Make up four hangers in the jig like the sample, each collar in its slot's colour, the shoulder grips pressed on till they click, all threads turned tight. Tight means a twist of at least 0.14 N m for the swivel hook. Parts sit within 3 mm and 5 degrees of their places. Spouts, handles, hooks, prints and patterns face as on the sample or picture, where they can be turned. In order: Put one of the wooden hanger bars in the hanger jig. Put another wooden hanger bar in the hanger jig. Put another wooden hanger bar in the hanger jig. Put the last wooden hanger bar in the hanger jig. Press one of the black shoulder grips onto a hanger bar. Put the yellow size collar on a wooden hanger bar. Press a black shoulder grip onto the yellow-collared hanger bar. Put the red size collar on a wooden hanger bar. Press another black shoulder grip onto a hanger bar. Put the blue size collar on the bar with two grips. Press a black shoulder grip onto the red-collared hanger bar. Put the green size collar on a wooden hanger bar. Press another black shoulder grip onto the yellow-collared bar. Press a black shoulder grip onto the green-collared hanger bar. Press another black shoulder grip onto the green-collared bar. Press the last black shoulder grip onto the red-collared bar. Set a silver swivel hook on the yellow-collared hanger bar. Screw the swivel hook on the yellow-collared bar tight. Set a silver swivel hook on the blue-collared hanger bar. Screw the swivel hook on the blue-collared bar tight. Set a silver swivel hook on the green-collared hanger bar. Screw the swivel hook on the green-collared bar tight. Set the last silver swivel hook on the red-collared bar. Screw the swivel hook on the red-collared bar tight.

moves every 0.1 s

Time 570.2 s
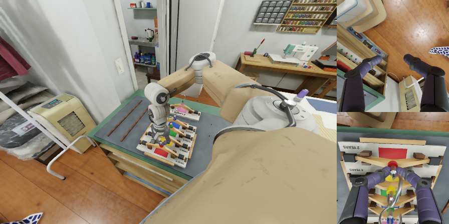C543 R493632329500600500410500544005t500490645i500512646e536540351 L394604240500600500409500458041t500529646i500471646e387518190 E452543

R500499499500526500500e497499500
hold
hold
hold
hold
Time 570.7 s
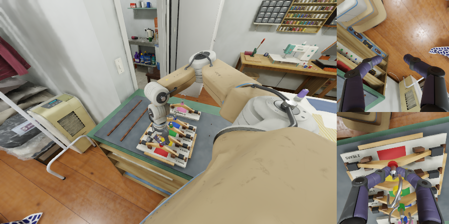C543 R493631329500600500418500557006t500489645i500512646e536539351 L394603240500600500409500458041t500529646i500471646e387518190 E452543

Rt500524486i500464477
R500498499t500509496i500486494
Rt500499500i500501500
Rt500497500i500503500
Rt500496500i500505500
Rt500495500i500506500
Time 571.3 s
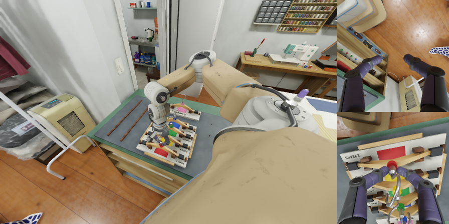C543 R493631329500600500418500557015t500484646i500516646e536539351 L394603239500600500409500458041t500529646i500471646e387518189 E452543

Rt500495500i500504500
Rt500498500
hold
R501498499
R501498499500497500500
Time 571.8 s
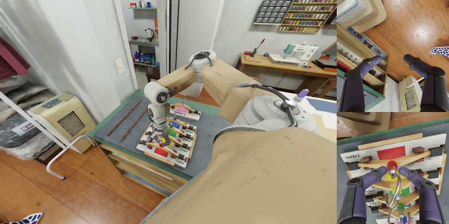C543 R493631329500600500418500557021t500481646i500518646e536538351 L394603239500600500409500458041t500529646i500471646e387518189 E452543

R501498499500483500500
R501498499500467500500
R501498499500454500500
R501499499500446500500
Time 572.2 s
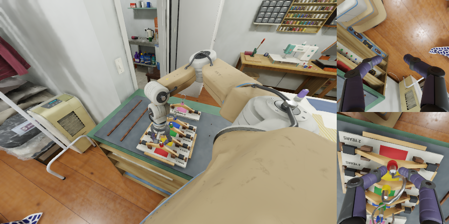C543 R494630329500600499401500511021t500481646i500518646e536538351 L394603239500600500409500458041t500529646i500471646e387518189 E452543

R500499499501442500500e495494500
R500499499501442500500
R501499499500443500500
R501499498500443500500
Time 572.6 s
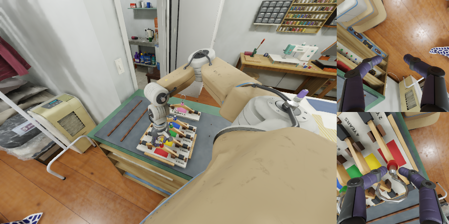C543 R494632329500600500425500434021t500481646i500518646e535537351 L394604239500600500409500458041t500529646i500471646e387518190 E452543

R501498499500442500500
R501498499500442500500e496493499
R501499499500442500500
R501499499500442500500
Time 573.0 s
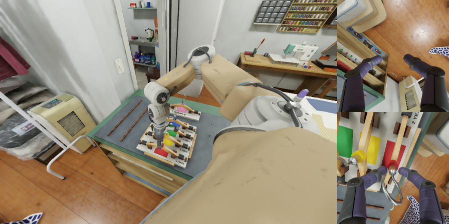C543 R493631329500600500497500400021t500481646i500518646e534535351 L394604239500600500409500458041t500529646i500471646e387518189 E452543

R501498499500442500500
R501498499500443501500
R500499499500442501500e497494499
R500499499501443500500
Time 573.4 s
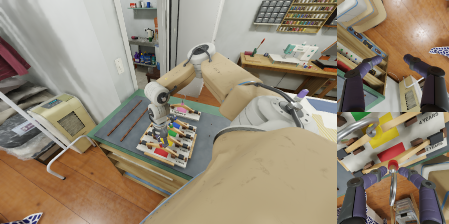C543 R493631329500600500571500430021t500481646i500518646e534533351 L394604239500600500409500458041t500529646i500471646e387518189 E452543

R501498499501443500500
R501498499500443500500
R501499499500443500500e497496499
R501499499500442500500
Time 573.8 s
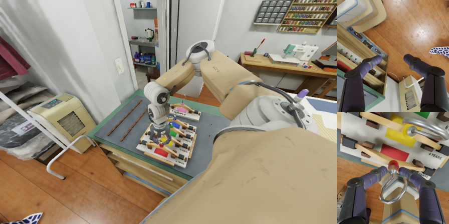C543 R494631329500600500600500504021t500481646i500518646e533531350 L394603239500600500409500458041t500529646i500471646e387518189 E452543

R501499499500443500500
R500498499500444501500
R500499499500447501500e500503500
R501499499500456500500
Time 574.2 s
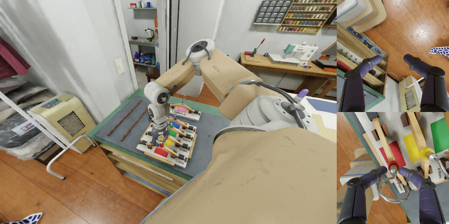C543 R493631329500600500570500572021t500481646i500518646e533530350 L394603239500600500409500458041t500529646i500471646e387518189 E452543

R501499500500473500500
hold
hold
hold
R501499498501500500500t500504500i500496500
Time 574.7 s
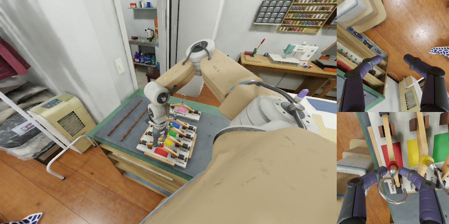C543 R493631329500600499557500582021t500481646i500518646e533531350 L394603239500600500409500458041t500529646i500471646e387518189 E452543

R501499498501499500500
Rt500504500i500496500
R501499499t500504500i500496500
R501500499t500504500i500496500
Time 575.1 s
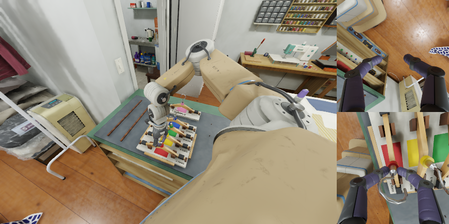C543 R493631329500600500556500583012t500486646i500514646e532531350 L394603239500600500409500458041t500529646i500471646e387518189 E452543

Rt500502500i500500501
Rt500511495i500482492
R501499499500503500500t500523487i500465479
R501499499500517500500t500531479i500456466
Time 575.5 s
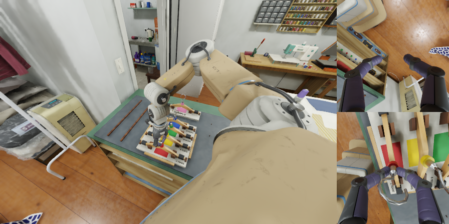C543 R494631329500600500560500580006t500489645i500512646e532531350 L394603239500600500409500458041t500529646i500471646e387518189 E452543

R500499499500534500500t500530481i500457468
R500499499500547500500t500530481i500456468
R501499499500553500500
R501498499500557500500e500504500
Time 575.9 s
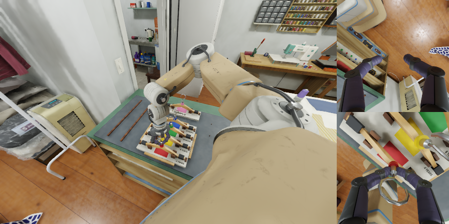C543 R494631329500600500597500525006t500490645i500512646e533533351 L394603239500600500409500458041t500529646i500471646e387518189 E452543

R501498499500558500500
R500498499501558501500
R501499499501557500500e499503500
R501499499500557500500
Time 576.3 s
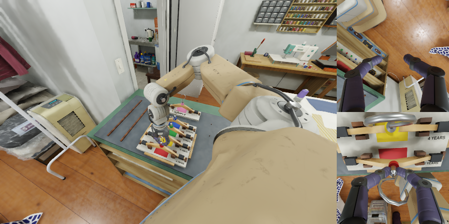C543 R494631329500600500584500446006t500490645i500512646e534535351 L394604239500600500409500458041t500529646i500471646e387518189 E452543

R501499499500557500500
R501499499500558501500
R500498499500558501500
R501498499500559500500e500502501
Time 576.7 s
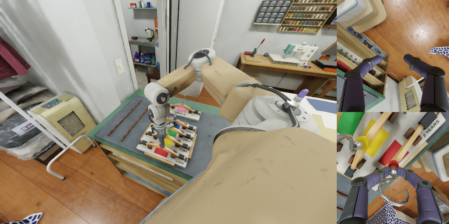C543 R493631329500600500518500402006t500490644i500512646e535537351 L394604239500600500409500458041t500529646i500471646e387518189 E452543

R501499499500558500500
R501499499500558500500
R501499499500557500500
R501498499501557500500e498502500
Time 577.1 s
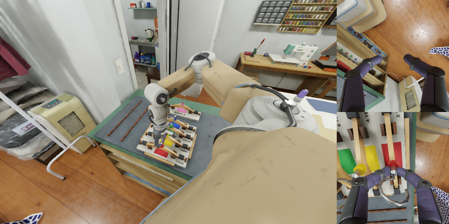C543 R494632329500600500440500420006t500490644i500512646e536539351 L394604239500600500409500458041t500529646i500471646e387518190 E452543

R501498499500557500500e497497500
R501498499500558500500e497495500
R500498499500558500500
R501499499500558500500
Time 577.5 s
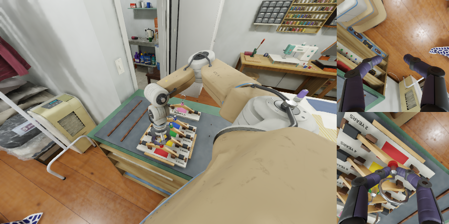C543 R494632329500600500400500490006t500490645i500512646e535539351 L394604239500600500409500458041t500529646i500471646e387518190 E452543

R501499499500557500500e499503500
R501499499500552500500
R501499499500544500500
R501499499500527500500
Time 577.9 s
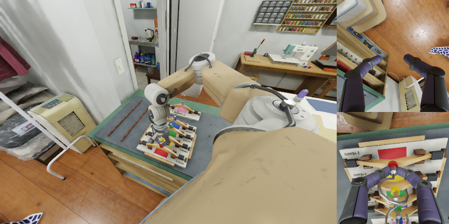C543 R494632329500600500416500555006t500490645i500512646e536540351 L394604239500600500409500458041t500529646i500471646e387518190 E452543

hold
R500498499
hold
Rt500523488i500465478
Rt500508497i500486495
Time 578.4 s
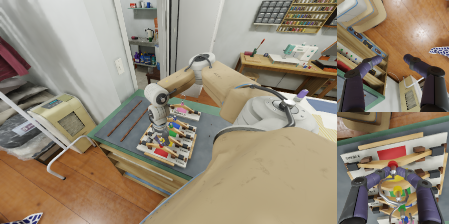C543 R494632329500600500419500558006t500489645i500512646e536540351 L394604239500600500409500458041t500529646i500471646e387518190 E452543

R501498499t500499500i500501500
Rt500497499i500503500
Rt500497499i500504499
Ri500502500
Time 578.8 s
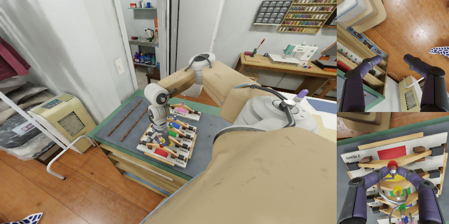C543 R494632329500600500419500558014t500485645i500515646e536540351 L394604239500600500409500458041t500529646i500471646e387518190 E452543

hold
Rt500498501i500502501
Rt500497501
R500498499t500497501i500502500
R500497499501497500500
R501498499501483500500i500501500
R501498498500467500500
